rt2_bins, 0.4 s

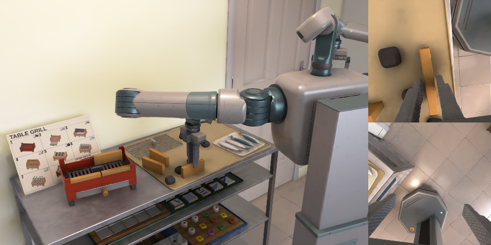R 394 -331 369, 0 0 -100, -64 -77 0, 128. L 416 329 57, 0 0 -100, -94 -34 0, 26. Base. Camera -904 812 873, 87 -29 -40, -32 -95 -1

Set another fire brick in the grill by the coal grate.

0 128 128 128 128 128 128 0 128 128 128 128 129 128 254 128 128 128
